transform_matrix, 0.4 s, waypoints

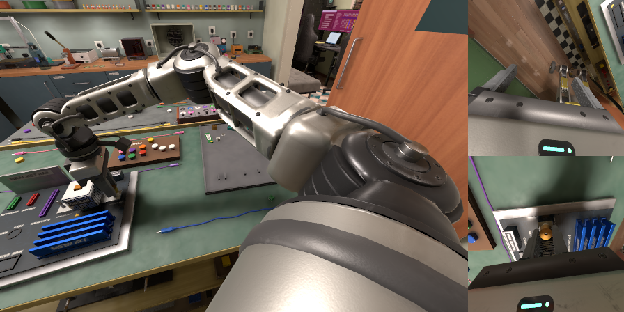R 536 -125 72, -1 0 -100, -87 49 1, 24. L 380 384 317, 0 0 -100, 0 -100 0, 110. Base. Head -55 40. Camera 89 -70 438, 44 -63 -64, -82 -57 0
right matrix: -0.491 -0.871 -0.005 0.536 -0.871 0.491 0.002 -0.125 0.001 0.006 -1.000 0.072; gripper: 0.024
left matrix: 1.000 0.001 0.000 0.380 0.001 -1.000 -0.001 0.384 0.000 0.001 -1.000 0.317; gripper: 0.110
base: 0.000 0.000 0.000
head: -0.958 0.697

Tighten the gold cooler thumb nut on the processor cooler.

right gripper: 0.039
left matrix: 1.000 0.001 0.000 0.380 0.001 -1.000 -0.001 0.385 0.000 0.001 -1.000 0.317
